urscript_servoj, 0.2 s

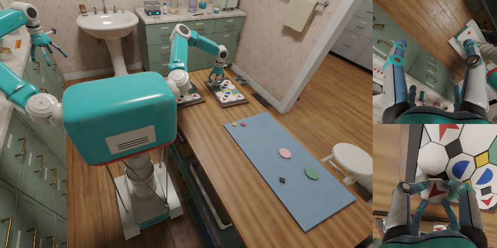R joints 109 41 124 96 70 66 -73, 282 -657 57, -1 0 -100, -84 54 1, 43, tips 0 -28 123, 29 0 123, 0 29 123, -30 0 123. L joints 119 66 -93 83 -61 97 -49, 499 282 274, 0 0 -100, 0 -100 0, 126, tips 0 73 123, 73 0 123, 0 -73 123, -73 0 123. Torso joints 340. Base. Camera -598 10 768, 60 -32 -74, -41 -91 6
servoj([1.9065, 0.7073, 2.1564, 1.6775, 1.2232, 1.1566, -1.2767]) # right
rq_move(168) # right
set_thumb([0.000, -0.028, 0.123]) # right
set_index([0.029, 0.000, 0.123]) # right
set_middle([0.000, 0.029, 0.123]) # right
set_ring([-0.030, 0.000, 0.123]) # right
servoj([2.0771, 1.1520, -1.6145, 1.4508, -1.0727, 1.6978, -0.8632]) # left
rq_move(0) # left
set_thumb([0.000, 0.073, 0.123]) # left
set_index([0.073, 0.000, 0.123]) # left
set_middle([0.000, -0.073, 0.123]) # left
set_ring([-0.073, 0.000, 0.123]) # left
set_torso([0.340])
set_base([0.000, 0.000, 0.0000])

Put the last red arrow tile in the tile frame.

servoj([1.8901, 0.6867, 2.1539, 1.6564, 1.2441, 1.1790, -1.1137]) # right
rq_move(197) # right
set_thumb([0.000, -0.006, 0.112]) # right
set_index([-0.004, 0.000, 0.105]) # right
set_middle([0.000, -0.003, 0.106]) # right
set_ring([0.003, 0.000, 0.106]) # right
set_base([0.000, 0.000, 0.0001])
